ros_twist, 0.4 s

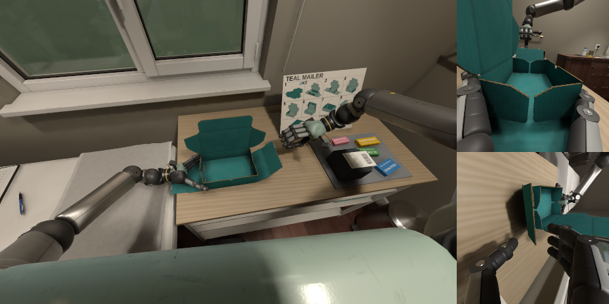R 523 -293 131, -6 82 -57, -4 57 82, 50, tips 0 -35 145, 23 33 147, 0 33 147, -23 33 146. L 467 64 44, 3 -100 4, -100 -3 -1, 126, tips 0 82 142, 23 -94 136, 0 -90 138, -23 -87 139. Base. Head -5 55. Camera 125 -7 670, 57 -5 -82, -9 -100 0

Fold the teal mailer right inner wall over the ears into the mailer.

right_twist: {linear: {x: -0.003, y: 0.053, z: -0.151}, angular: {x: 0.30, y: 0.01, z: 0.02}}
right_gripper: {position: 0.050}
right_thumb: {thumb_x: 0.000, thumb_y: 0.000, thumb_z: 0.000}
right_index: {index_x: 0.000, index_y: 0.000, index_z: 0.000}
right_middle: {middle_x: 0.000, middle_y: 0.000, middle_z: 0.000}
right_ring: {ring_x: 0.000, ring_y: 0.000, ring_z: 0.000}
left_twist: {linear: {x: 0.001, y: 0.000, z: 0.000}, angular: {x: 0.00, y: 0.00, z: 0.00}}
left_gripper: {position: 0.126}
left_thumb: {thumb_x: 0.000, thumb_y: 0.000, thumb_z: 0.000}
left_index: {index_x: 0.000, index_y: 0.008, index_z: 0.006}
left_middle: {middle_x: 0.000, middle_y: 0.013, middle_z: 0.006}
left_ring: {ring_x: 0.000, ring_y: 0.000, ring_z: 0.000}
cmd_vel: {linear: {x: 0.000, y: 0.000}, angular: {z: 0.000}}
head: {pan: 0.00, tilt: 0.00}
